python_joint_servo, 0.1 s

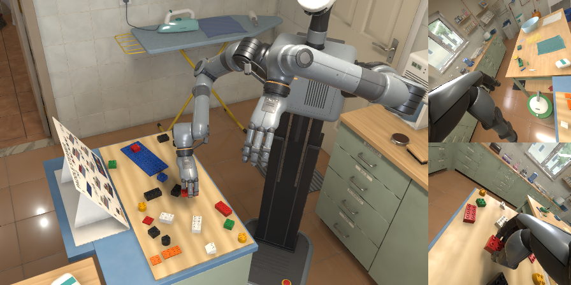R joints -33 47 -5 128 48 -47 -16, 364 -311 71, -1 1 -100, 85 53 0, 25, tips 16 27 123, 26 69 124, 6 68 124, -14 43 57. L joints 104 40 -62 76 -107 91 -124, 592 -43 539, 0 0 -100, -100 0 0, 96, tips 17 13 122, 29 -106 123, 6 -107 125, -18 -107 121. Torso joints 830. Camera 1415 114 1191, -75 -25 -62, -35 93 5
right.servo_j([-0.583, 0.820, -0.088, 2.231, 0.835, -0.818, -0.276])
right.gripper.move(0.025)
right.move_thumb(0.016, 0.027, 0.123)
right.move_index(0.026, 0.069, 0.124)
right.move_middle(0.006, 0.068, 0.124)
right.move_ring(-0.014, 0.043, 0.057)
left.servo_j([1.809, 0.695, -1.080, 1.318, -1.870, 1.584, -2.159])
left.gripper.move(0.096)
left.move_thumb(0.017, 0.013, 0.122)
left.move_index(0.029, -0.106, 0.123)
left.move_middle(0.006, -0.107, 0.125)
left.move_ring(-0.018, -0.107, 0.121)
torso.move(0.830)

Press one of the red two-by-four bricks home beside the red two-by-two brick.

right.servo_j([-0.717, 0.780, 0.031, 2.234, 0.832, -0.766, -0.239])
right.gripper.move(0.011)
right.move_thumb(0.020, 0.057, 0.112)
right.move_index(0.025, 0.052, 0.119)
right.move_middle(0.006, 0.052, 0.117)
right.move_ring(-0.013, 0.042, 0.057)
left.servo_j([1.809, 0.695, -1.080, 1.317, -1.871, 1.584, -2.160])
